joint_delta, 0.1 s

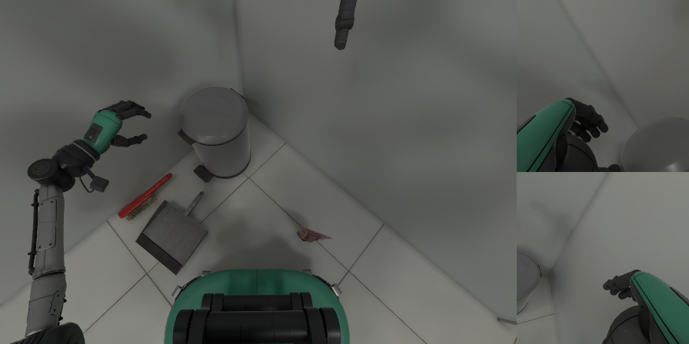R joints 102 43 -58 118 55 -99 62, 586 -113 811, 0 0 -100, 100 0 0, 96, tips 15 -12 123, 21 106 124, 4 106 125, -13 107 122, -28 104 102. L joints 18 14 20 90 94 -49 -78, 598 301 510, 55 -39 -74, -69 29 -66, 45, tips 15 -17 124, 21 -77 125, 4 -77 125, -12 -77 122, -27 -80 109. Torso joints 37. Camera 265 -1 1007, 37 -1 -93, -1 -100 1

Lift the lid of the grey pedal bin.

R441451604512450424460500 L503497509530491496519501t500500500i500499500m500500500r500500500l500499500 T480
